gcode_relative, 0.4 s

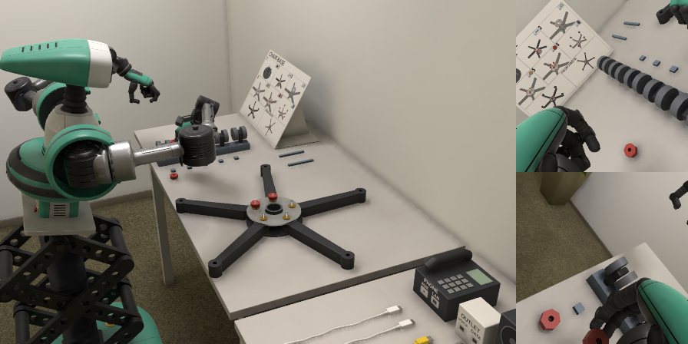R 431 167 92, 0 1 -100, -42 91 1, 22, tips 15 27 124, 24 63 126, 6 64 125, -10 43 56, -22 42 51. L 356 462 182, 1 1 -100, -97 26 -1, 21, tips 17 -22 107, 17 -72 108, 7 -44 75, -9 -40 66, -22 -39 60. Base. Camera 16 -1617 954, 31 83 -46, 93 -37 -3

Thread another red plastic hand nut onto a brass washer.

T1 G91 G1 X9.1 Y-36.2 Z42.7 A-0.3 B-0.3 C6.3 S6.5
